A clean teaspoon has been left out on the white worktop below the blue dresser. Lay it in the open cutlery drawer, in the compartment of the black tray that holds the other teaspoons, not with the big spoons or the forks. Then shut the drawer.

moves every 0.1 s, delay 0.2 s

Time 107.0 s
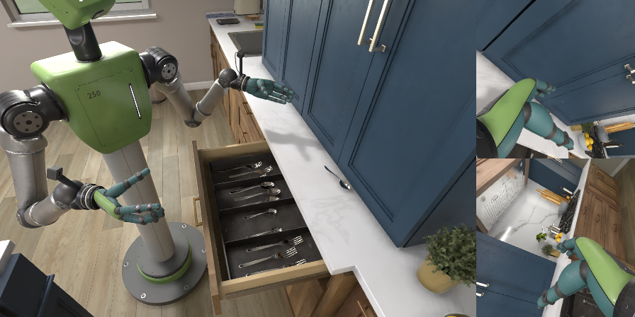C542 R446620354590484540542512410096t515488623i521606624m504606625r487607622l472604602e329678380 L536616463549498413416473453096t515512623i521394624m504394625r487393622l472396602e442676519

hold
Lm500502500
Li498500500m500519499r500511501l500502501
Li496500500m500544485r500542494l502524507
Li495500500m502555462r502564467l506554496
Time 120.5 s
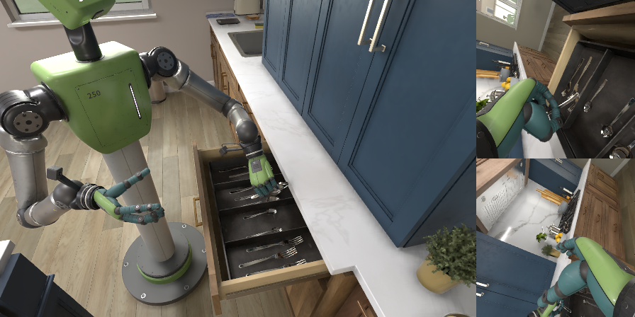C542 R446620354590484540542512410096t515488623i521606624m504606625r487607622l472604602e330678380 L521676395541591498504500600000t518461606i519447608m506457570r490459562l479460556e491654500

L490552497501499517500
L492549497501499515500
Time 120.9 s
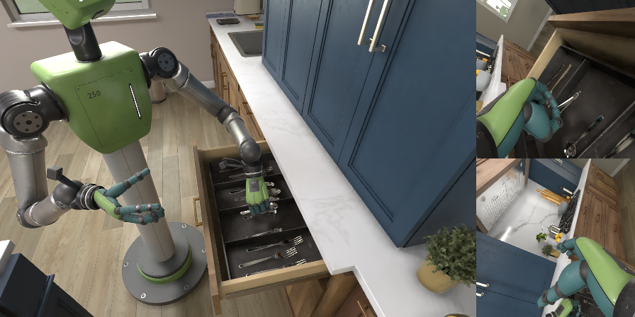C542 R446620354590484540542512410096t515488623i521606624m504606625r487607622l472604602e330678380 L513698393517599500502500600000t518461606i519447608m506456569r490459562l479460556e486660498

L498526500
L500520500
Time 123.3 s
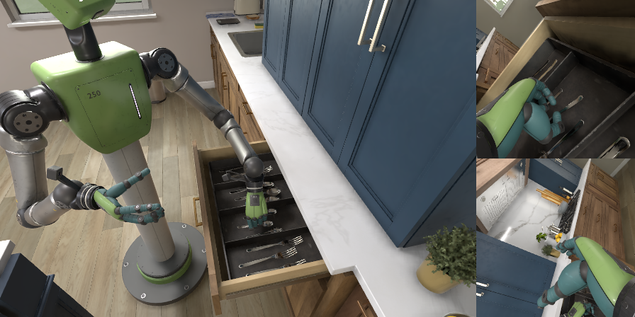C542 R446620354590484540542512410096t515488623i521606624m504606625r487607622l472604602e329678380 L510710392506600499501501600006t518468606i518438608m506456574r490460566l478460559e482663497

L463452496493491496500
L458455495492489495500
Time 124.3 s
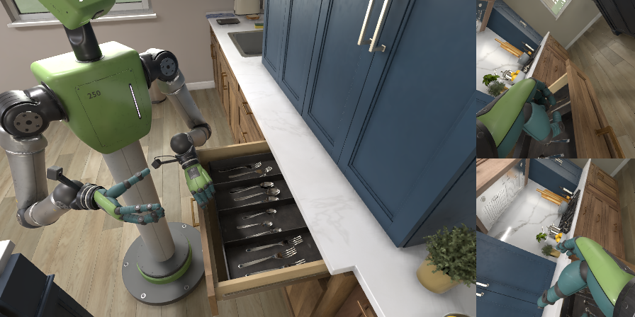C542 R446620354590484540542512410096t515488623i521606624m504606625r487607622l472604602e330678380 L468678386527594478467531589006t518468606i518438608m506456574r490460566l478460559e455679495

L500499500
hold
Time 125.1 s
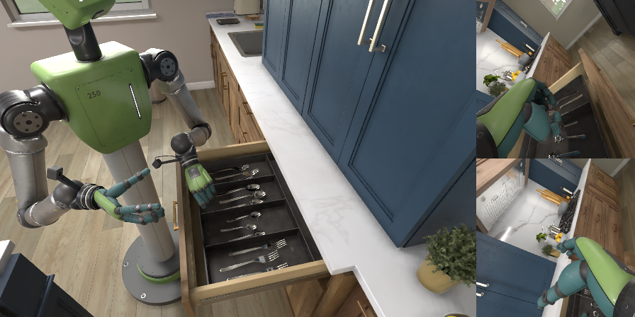C542 R446620354590484540542512410096t515488623i521606624m504606625r487607622l472604602e330678380 L469677386527593477467532589006t518468606i518438608m506456574r490460566l478460559e455679495

Le537484502
L500499500e543479501
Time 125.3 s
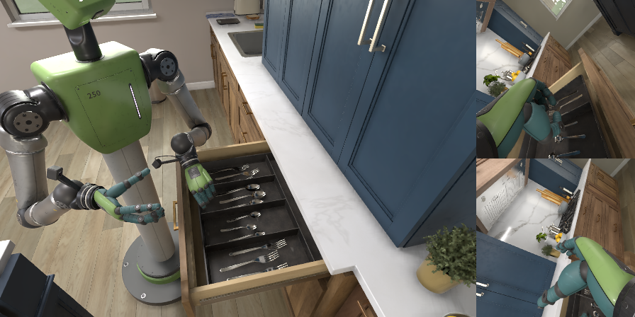C542 R446620354590484540542512410096t515488623i521606624m504606625r487607622l472604602e330678380 L469677386527593477467532589006t518468606i518438608m506456574r490460566l478460559e456679495

Le542477499
L500500500e540475497
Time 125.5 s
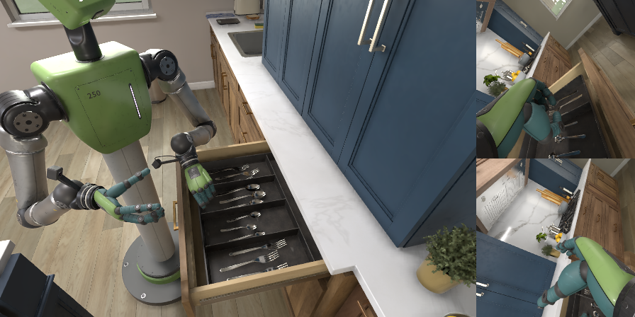C542 R446620354590484540542512410096t515488623i521606624m504606625r487607622l472604602e330678380 L468677386527593477467532589006t518468606i518438608m506456574r490460566l478460559e463675496

Le537474496
Le534473494
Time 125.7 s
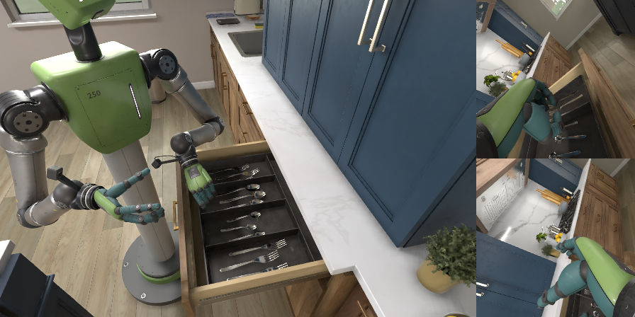C542 R446620354590484540542512410096t515488623i521606624m504606625r487607622l472604602e330678380 L468677386527593477467532589006t518468606i518438608m506456574r490460566l478460559e472670496

Le532472493
Le530471491
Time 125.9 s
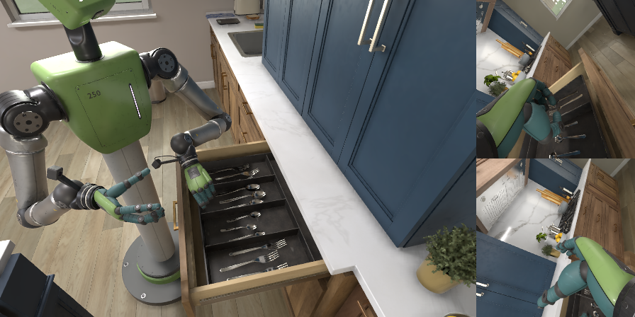C542 R446620354590484540542512410096t515488623i521606624m504606625r487607622l472604602e330678380 L468677386527593477467532589006t518468606i518438608m506456574r490460566l478460559e480665495

Le528471490
L500500500500500501500e525471489
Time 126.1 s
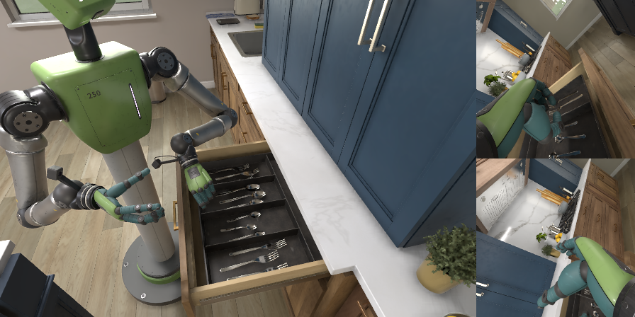C542 R446620354590484540542512410096t515488623i521606624m504606625r487607622l472604602e330678380 L468677386528593477467532589006t518468606i518438608m506456574r490460566l478460559e487659494

Le524469487
Le522469486
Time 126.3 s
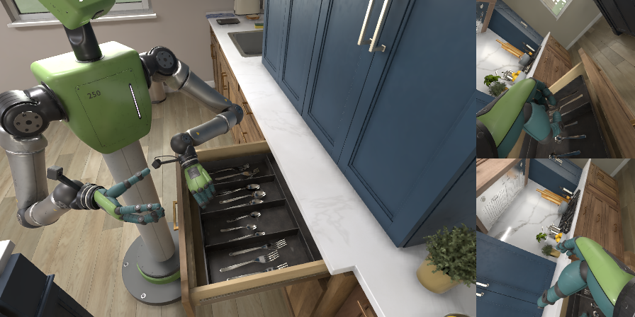C542 R446620354590484540542512410096t515488623i521606624m504606625r487607622l472604602e330678380 L468677386528593477467532589006t518468606i518438608m506456574r490460566l478460559e496650491

L499500500e526461482
L501499499e522462482
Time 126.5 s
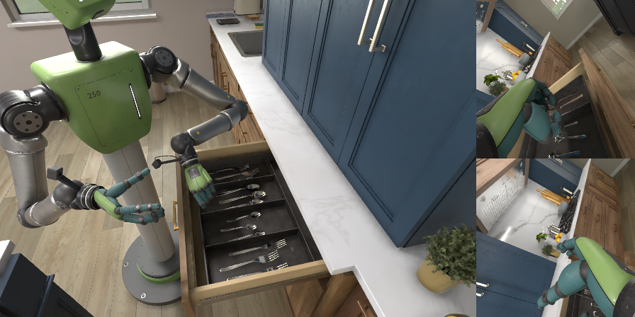C542 R446620354590484540542512410096t515488623i521606624m504606625r487607622l472604602e330678380 L468678386527594477467531589006t518468606i518438608m506456574r490460566l478460559e500645489

Le516468483
Le514467482
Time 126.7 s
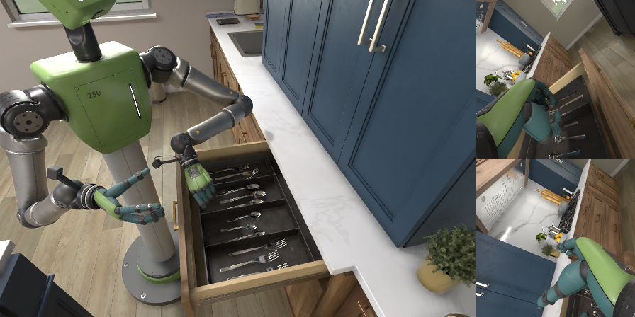C542 R446620354590484540542512410096t515488623i521606624m504606625r487607622l472604602e330678380 L469677386527593477467532589006t518468606i518438608m506456574r490460566l478460559e503640487

Le512468482
L502500495e508475483
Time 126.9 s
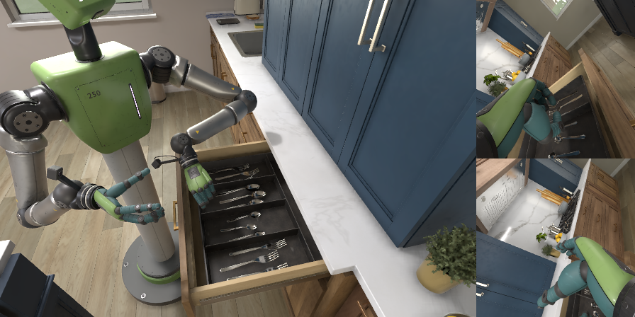C542 R446620354590484540542512410096t515488623i521606624m504606625r487607622l472604602e330678380 L468677386527593477467532589006t518468606i518438608m506456574r490460566l478460559e506633483

L505500486500500501500e503487487
L509501474500501502500e500494486
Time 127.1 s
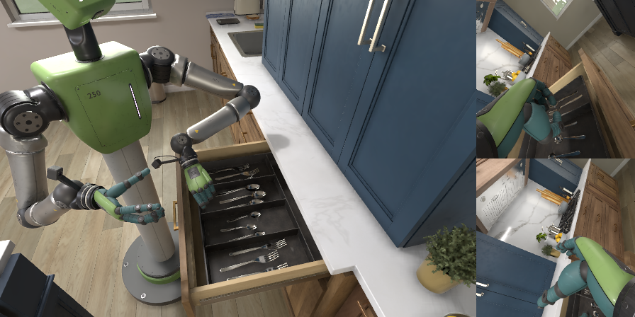C542 R446620354590484540542512410096t515488623i521606624m504606625r487607622l472604602e330678380 L469677386527593477467532589006t518468606i518438608m506456574r490460566l478460559e509626479

L513501464499502502500e499495483
L517502455499503502500e498495478
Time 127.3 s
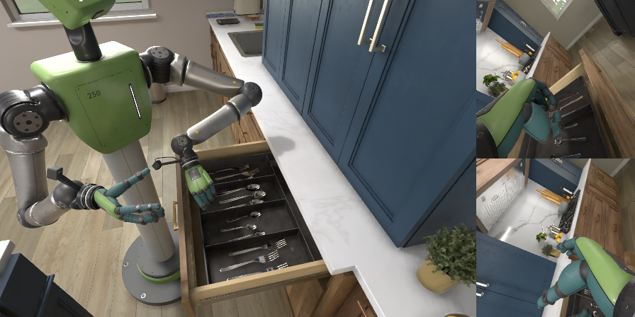C542 R446620354590484540542512410096t515488623i521606624m504606625r487607622l472604602e330678380 L470678382526594477467531589006t518468606i518438608m506456574r490460566l478460559e510622475

L519502448499503502500e496495474
L521501444498504502500e494495470
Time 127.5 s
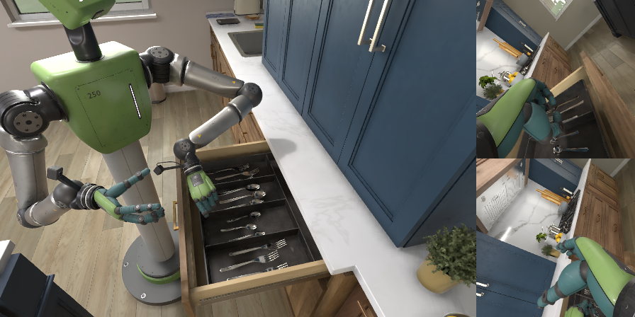C542 R446620354590484540542512410096t515488623i521606624m504606625r487607622l472604602e330678380 L472678376525594476468531589006t518468606i518438608m506456574r490460566l478460559e510622473

L521502444498504503500e493496469
L519502444498503503500e490498467
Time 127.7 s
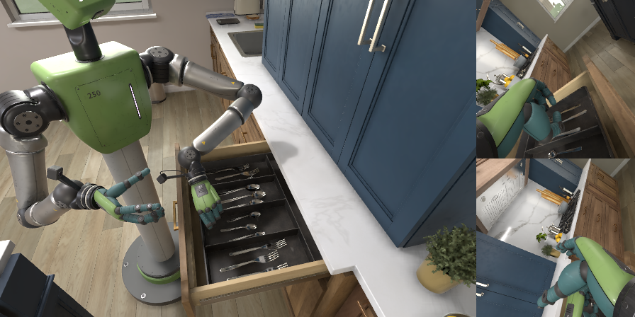C542 R446620354590484540542512410096t515488623i521606624m504606625r487607622l472604602e330678380 L477679362523594475470531590006t518468606i518438608m506456574r490460566l478460559e508620463

L515502444497502502500e486502464
L505503444494498502500e480511462
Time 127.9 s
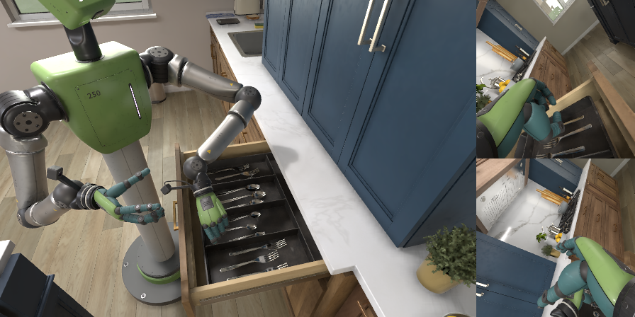C542 R446620354590484540542512410096t515488623i521606624m504606625r487607622l472604602e330678380 L481679353520594474471532590006t518468606i518438608m506456574r490460566l478460559e507619460

L490505447491494502500e473521461
L473507456489489502500e466531464
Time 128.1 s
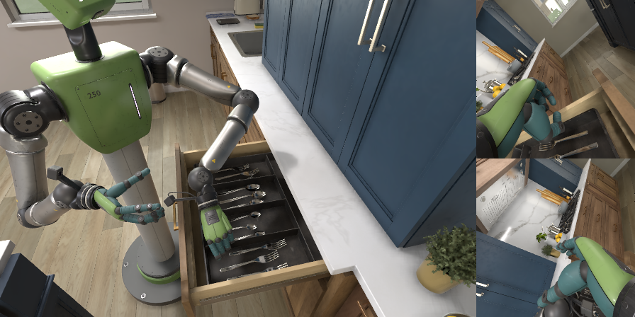C542 R446620354590484540542512410096t515488623i521606624m504606625r487607622l472604602e330678380 L484679341518594472472533590006t518468606i518438608m506456574r490460566l478460559e504619452

L460507466487485502500e460537467
L451507474485483502500e455538469
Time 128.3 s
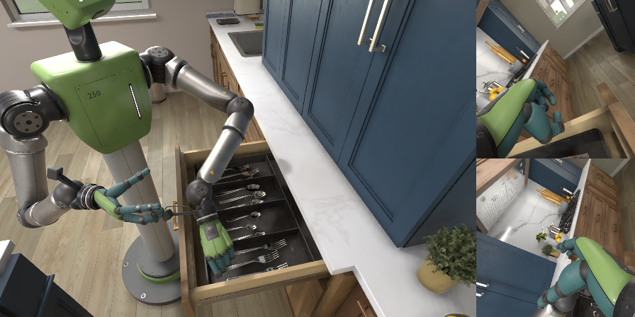C542 R446620354590484540542512410096t515488623i521606624m504606625r487607622l472604602e330678380 L483680329518593467468537587006t518468606i518438608m506456574r490460566l478460559e499623444

L448507478485483501500e449534470
L447507480486483501500e442532471
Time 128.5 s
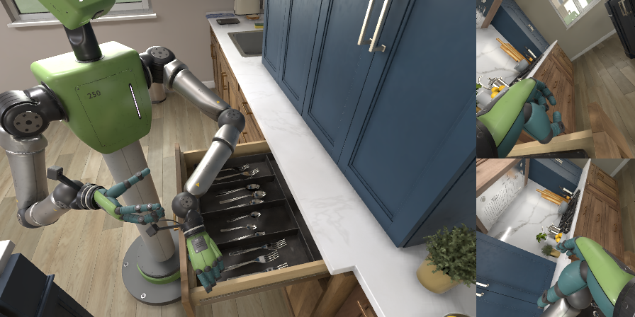C542 R446620354590484540542512410096t515488623i521606624m504606625r487607622l472604602e330678380 L475681321520590461458544580006t518468606i518438608m506456574r490460566l478460559e491630436

L448509482487483502500
L454516491493484503500
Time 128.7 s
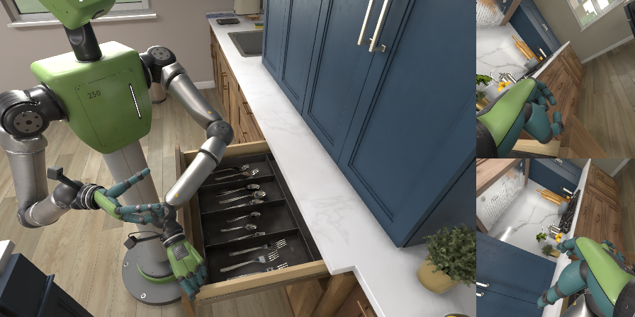C542 R446620354590484540542512410096t515488623i521606624m504606625r487607622l472604602e330678380 L461683314525584452446553565006t518468606i518438608m506456574r490460566l478460559e474641427

L464525502501487505500
L477531513509492507500
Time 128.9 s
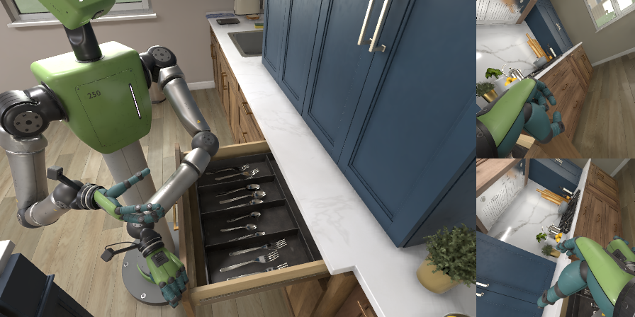C542 R446620354590484540542512410096t515488623i521606624m504606625r487607622l472604602e330678380 L452684311529581449439557556006t518468606i518438608m506456574r490460566l478460559e466644424

L490533520514497508500
L497532522516499508500
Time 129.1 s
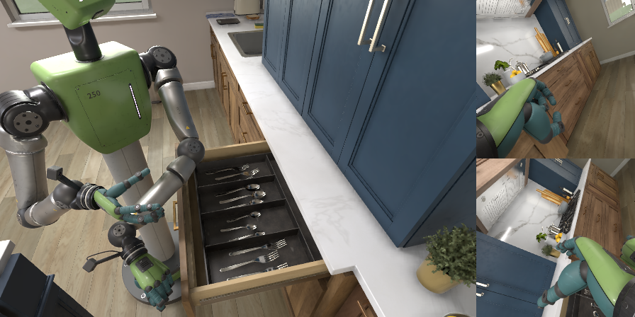C542 R446620354590484540542512410096t515488623i521606624m504606625r487607622l472604602e330678380 L443691312530583454430552549006t518468606i518438608m506456574r490460566l478460559e453649421

L499532522516499508500
L498526517513500507500e502504505
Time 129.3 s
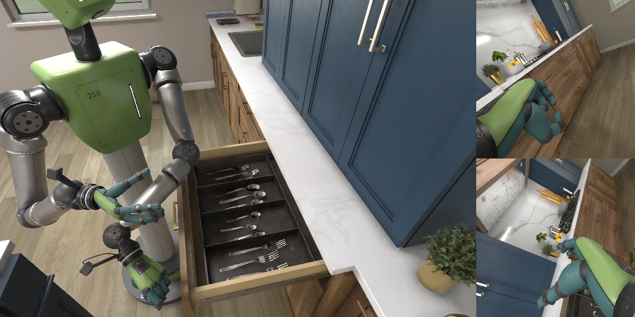C542 R446620354590484540542512410096t515488623i521606624m504606625r487607622l472604602e330678380 L441696316527588461428545552006t518468606i518438608m506456574r490460566l478460559e453650422

L500518513509500505500
L500511508506500503500
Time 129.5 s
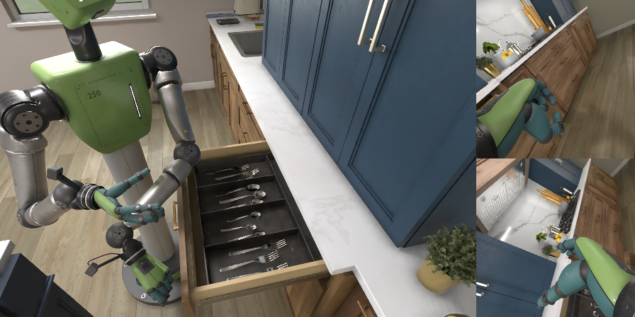C542 R446620354590484540542512410096t515488623i521606624m504606625r487607622l472604602e330678380 L441704321522594472425534556006t518468606i518438608m506456574r490460566l478460559e453652423

hold
hold
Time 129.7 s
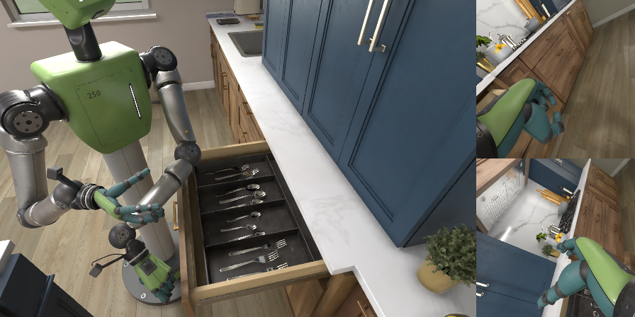C542 R446620354590484540542512410096t515488623i521606624m504606625r487607622l472604602e330678380 L441708324518596479424527558006t518468606i518438608m506456574r490460566l478460559e454653424

hold
L508500501
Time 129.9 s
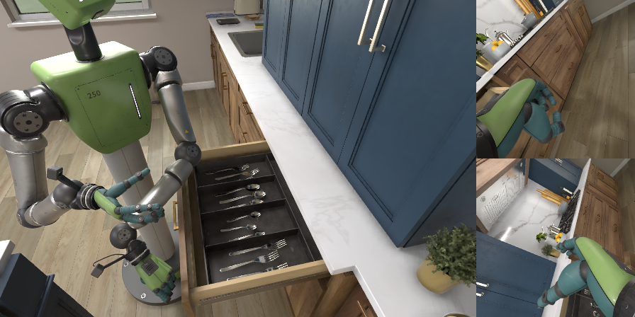C542 R446620354590484540542512410096t515488623i521606624m504606625r487607622l472604602e330678380 L441709325517597481423525559006t518468606i518438608m506456574r490460566l478460559e454653424

L515500503
L519500504
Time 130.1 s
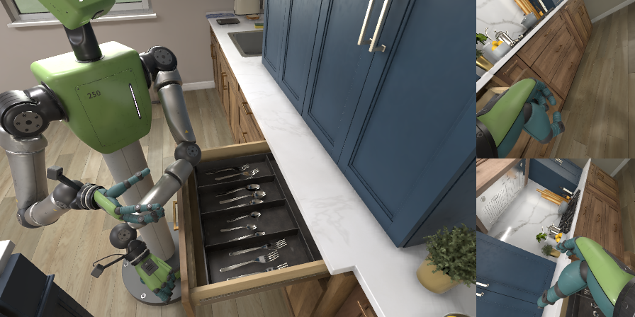C542 R446620354590484540542512410096t515488623i521606624m504606625r487607622l472604602e330678380 L441709325517597481423525559006t518468606i518438608m506456574r490460566l478460559e454653424

L520500504
L527500506l501500501
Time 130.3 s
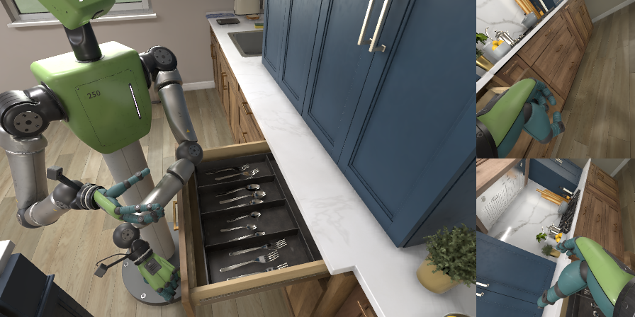C542 R446620354590484540542512410096t515488623i521606624m504606625r487607622l472604602e330678380 L444709326517597481423525559006t518468606i518438608m506456574r490460566l478460559e456653425

L536500509500500499500e524497512
L546502513499499496500e529497516
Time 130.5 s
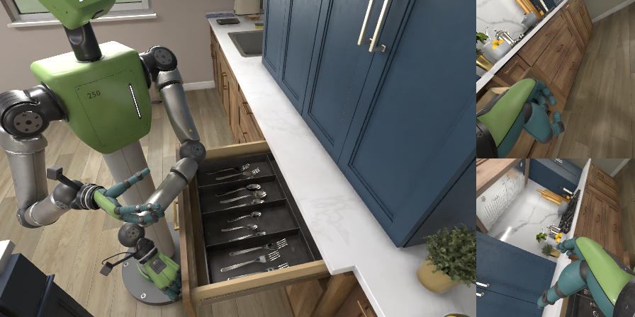C542 R446620354590484540542512410096t515488623i521606624m504606625r487607622l472604602e330678380 L447709327517597481423525559006t518468606i518438608m506456574r490460566l478461559e458653427

R500500500 L551503516499499494500l500500501e529498519
L556504518499499492500e529498521
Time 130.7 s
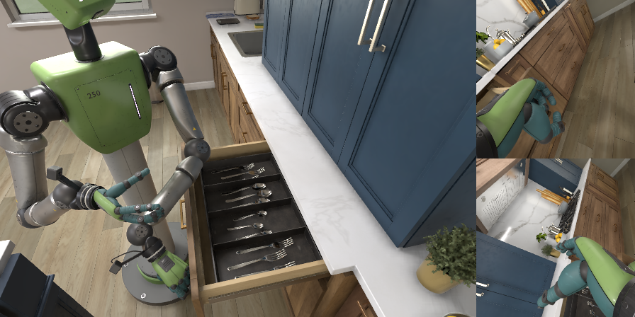C542 R446620354590484540542512410096t515488623i521606624m504606625r487607622l472604602e330678380 L454709328518597482424526559006t518468606i518438608m506456574r490460566l479461559e463653429

L557505518499499492500e527497522
L558505519499499492500l499500501e526496522
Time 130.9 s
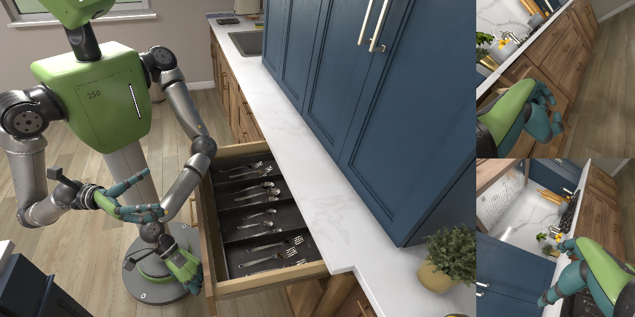C542 R446620354590484540542512410096t515488623i521606624m504606625r487607622l472604602e330678380 L465710331523595481425530558006t518468606i518438608m506456574r490460566l480461559e469652433

L558505520499499492500e524496521
L558505520499499491500e521496520
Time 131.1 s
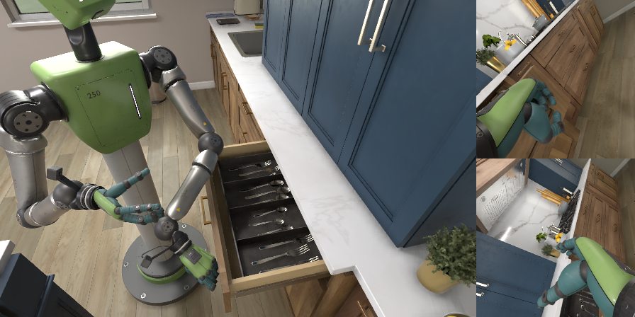C542 R446620354590484540542512410096t515488623i521606624m504606625r487607622l472604602e329678380 L479711336530593481427536558006t518468606i518438608m506456574r490460566l479461559e477651439

L558505519499499491500e519495519
L557504519499499491500e517495517
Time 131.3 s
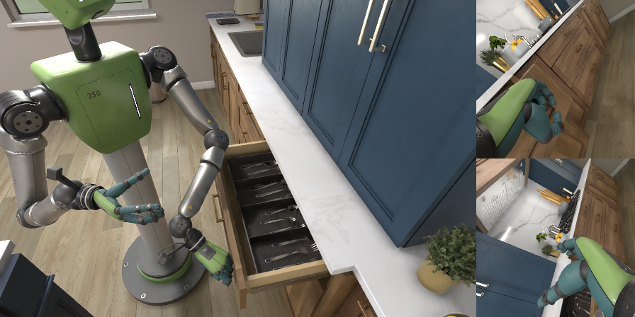C542 R446620354590484540542512410096t515488623i521606624m504606625r487607622l472604602e329678380 L488711339535592480428539557006t518468606i518438608m506456574r490460566l479461559e479651441

L557503519499499492500e515495516
L558504519499499492500e513495515
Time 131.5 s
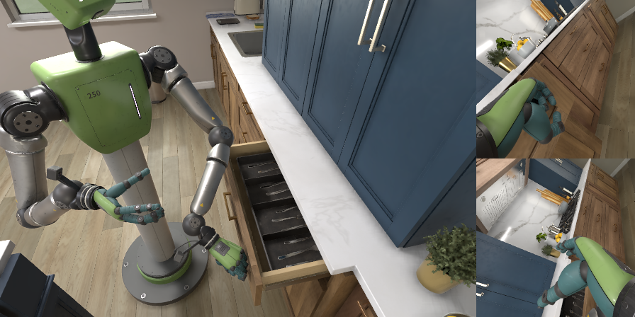C542 R446620354590484540542512410096t515488623i521606624m504606625r487607622l472604602e329678380 L500713342541589480431544557006t518468606i518438608m506456574r490460566l479461560e483650445

L558504519499499492500e511495512
L555503517499500493500e510495510
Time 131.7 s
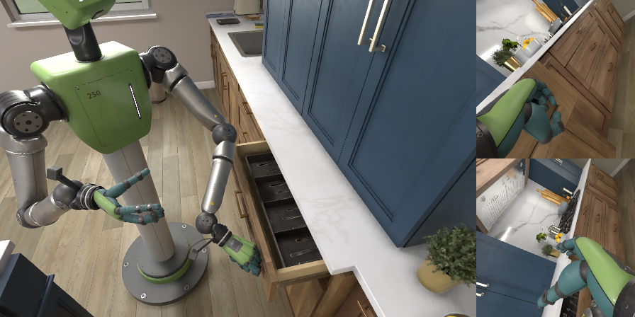C542 R446620354590484540542512410096t515488623i521606624m504606625r487607622l472604602e329678380 L512713346547586480433549556006t518468606i518438608m506456574r490460566l479461560e486649448

L551501514499500496500l500500501e508494507
L545500512e507494504
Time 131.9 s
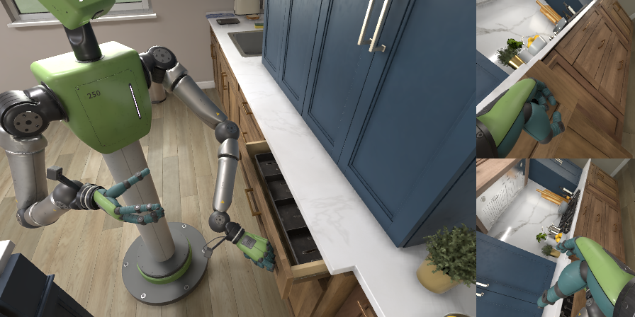C542 R446620354590484540542512410096t515488623i521606624m504606625r487607622l472604602e329678380 L524714350552583480436553556006t518468606i518438608m506456574r490460566l479461560e488648451

L540499510
L531499508
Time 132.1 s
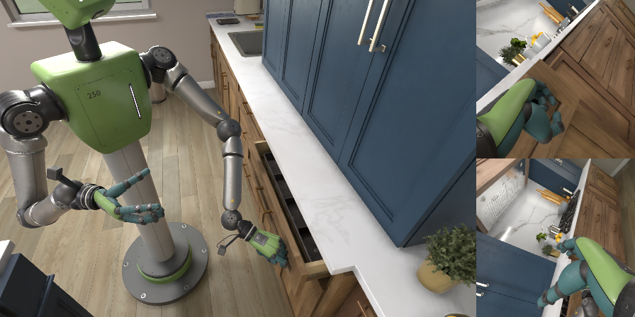C542 R446620354590484540542512410096t515488623i521606624m504606625r487607622l472604602e330678380 L537714353555581480438556555006t518468606i518438608m506456574r490460566l479461560e491646452

L525499506
L520500504
